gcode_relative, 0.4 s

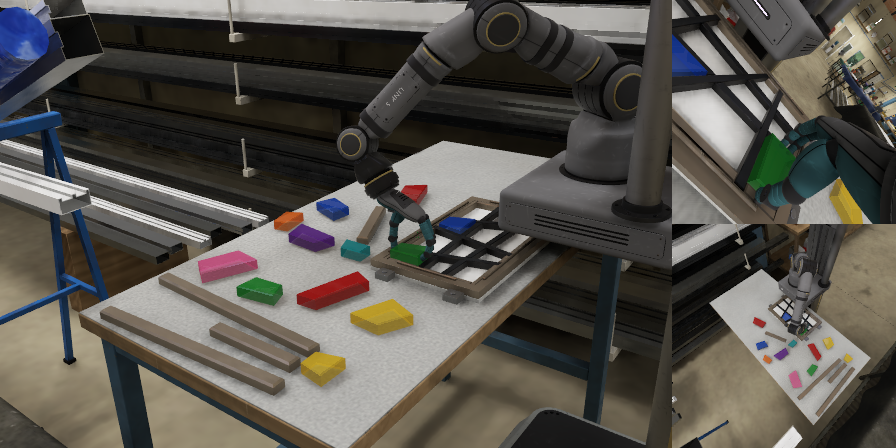R 290 294 38, -1 2 -100, -100 -3 1, 54, tips 13 5 105, 18 71 105, 3 71 105. Base. Camera -335 1242 575, 59 -70 -39, -77 -63 -4

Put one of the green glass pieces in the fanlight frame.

G91 G1 X-0.5 Y0.5 Z-3.6 A0.0 B0.0 C0.0 S39.2
M100 (thumb) 0.4 -3.5 0.4
M100 (index) 0.1 1.4 -0.2
M100 (middle) 0.0 1.5 1.1
